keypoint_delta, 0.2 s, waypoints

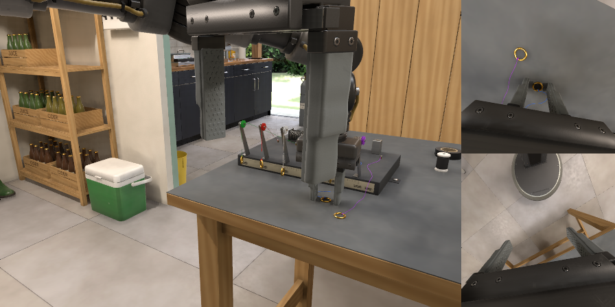R 17 68 246, 0 100 0, -56 0 83, 110. L 184 296 643, 3 100 5, -87 0 50, 36. Base. Camera 1159, 0 30 95, 100 2 0

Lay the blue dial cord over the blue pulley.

R500500500 L500500500519501490482501510 B499500500
